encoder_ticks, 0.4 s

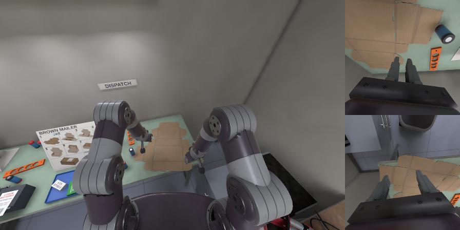R joints -14 11 37 121 -7 0 -2, 353 -119 144, 18 4 -98, -37 93 -3, 71. L joints -1 29 25 108 -2 -6 -3, 497 183 144, 41 -1 -91, 9 100 3, 20. Torso joints 783. Base. Camera 26 1 843, 72 0 -69, 1 -100 0
1894,2174,2464,3429,1972,2049,2027,71,2040,2373,2328,3278,2029,1984,2011,20,783,0,0,2048

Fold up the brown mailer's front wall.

1914,2081,2600,3380,2074,1968,1740,60,1997,2335,2374,3335,1935,1806,2116,0,783,0,0,2048
